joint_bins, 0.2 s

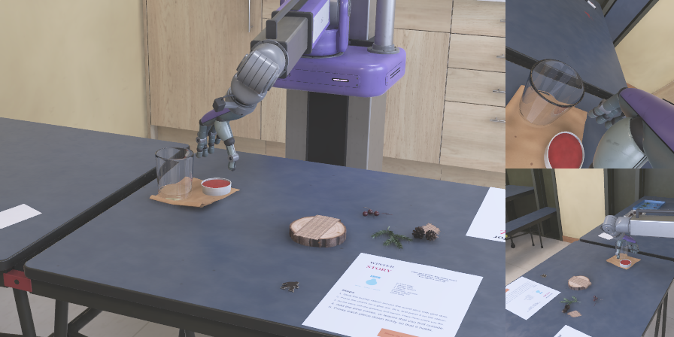R joints -10 88 236 -31 -108 121, 723 23 75, 0 0 -100, -42 -91 0, 85, tips 15 -3 122, 21 97 121, 4 98 123, -13 98 119, -28 96 101. Torso joints 534. Camera 2225 752 651, -86 -37 -34, -40 92 0

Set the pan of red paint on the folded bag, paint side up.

127 143 126 125 115 120 233 128 128 128 128 128 128 128 128 128 128 128 128 128 128 128 128
